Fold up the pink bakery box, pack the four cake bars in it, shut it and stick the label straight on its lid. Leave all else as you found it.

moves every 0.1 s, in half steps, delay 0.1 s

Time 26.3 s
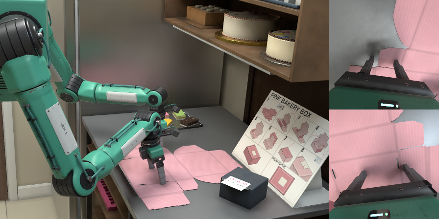C520 R504699616520598508534501406110e445659533 L504699674505600496534495406059e412648702

R497518496 L504504489
R499520497 L508498482498502499500
R501520498 L510498478
L508496486
L504492493
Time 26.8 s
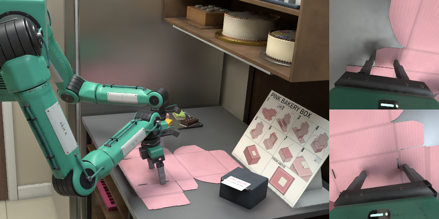C520 R504699616520598508534501406110e445659533 L505699671505600496534495406059e414649701

L504482493
L504468489497500498500
L505454482491502495500
L510442469479502493500
L515438456469502490500
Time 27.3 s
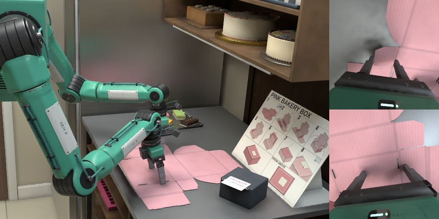C520 R504699616519598508534501406110e446659533 L506693670506600494534493406059e414648701

L521448438464502487500
L525466427466502488500e503512479
L527492419477502492500
L528522422490500497500
L525550427502500501500
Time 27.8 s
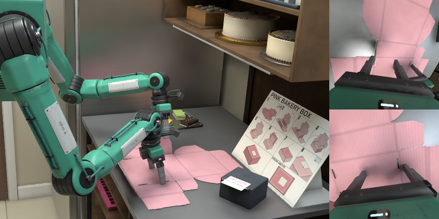C520 R504699616520598508534501406110e446659533 L510679657514595471531468410058e417649698

L522572441510500503500
L519568453511500501500
L511554467509500500500
L504534481504500500500
L497510496503500499511
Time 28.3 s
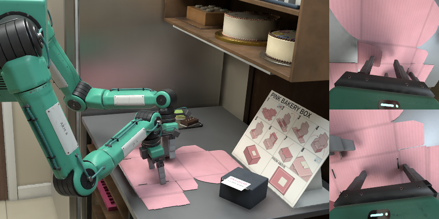C520 R504699616519598508534501406110e446659533 L516693642511597478532475408059e423652687

L486476529508498498500
L468456558517498498500
L448454560522498494500
L431464549527498488500
L417480529530496483500
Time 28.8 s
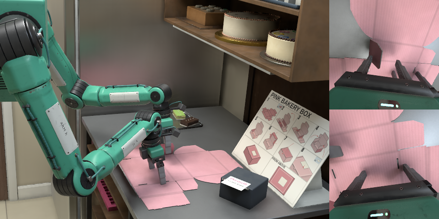C520 R504699616519598508534501406110e446659533 L509688651514598489532485407070e418651693

L408492513530496480500
L408502497524496474500
L411508482517498470500
L421522474511500472500e410504514
L435534473507500479500e425502506
